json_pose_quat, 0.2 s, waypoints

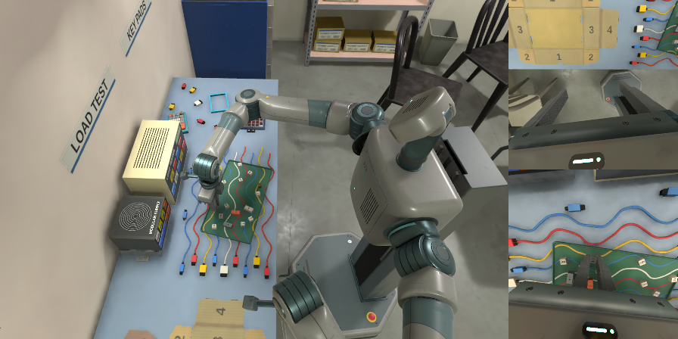R 617 -145 34, 0 0 -100, -36 -93 0, 16. L 430 337 273, 0 0 -100, 0 -100 0, 128. Base. Camera 512 476 1119, -5 -58 -81, -100 10 -1
{"right": {"position": [0.617, -0.145, 0.034], "rotation": [0.000, -0.983, 0.184, 0.001], "gripper": 0.016}, "left": {"position": [0.430, 0.337, 0.273], "rotation": [0.000, 1.000, 0.001, -0.001], "gripper": 0.128}, "base": [0.000, 0.000, 0.000]}

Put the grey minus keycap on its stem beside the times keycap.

{"right": {"position": [0.604, -0.181, 0.058], "rotation": [-0.001, -0.962, 0.274, 0.001], "gripper": 0.013}, "left": {"position": [0.430, 0.338, 0.273]}}
